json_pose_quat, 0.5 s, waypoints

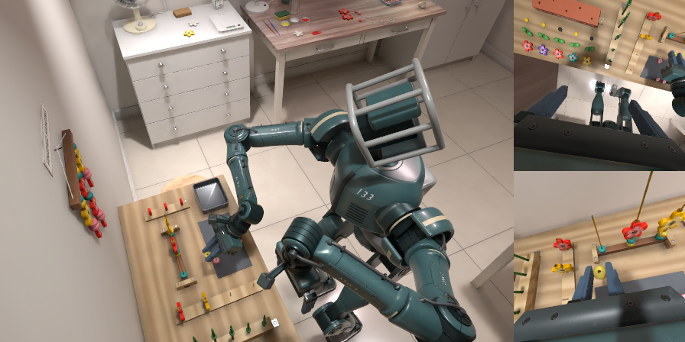R 548 -78 120, 70 -1 -71, -2 -100 -1, 22. L 416 206 369, 0 0 -100, 0 -100 0, 110. Base. Camera 633 484 1165, -27 -59 -76, -91 40 0
{"right": {"position": [0.548, -0.078, 0.120], "rotation": [0.001, 0.925, -0.011, 0.380], "gripper": 0.022}, "left": {"position": [0.416, 0.206, 0.369], "rotation": [0.001, -1.000, -0.001, 0.001], "gripper": 0.110}, "base": [0.000, 0.000, 0.000]}

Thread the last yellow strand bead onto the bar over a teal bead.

{"right": {"position": [0.627, -0.088, 0.176], "rotation": [0.000, 0.924, -0.011, 0.381], "gripper": 0.016}, "left": {"position": [0.416, 0.206, 0.368]}}
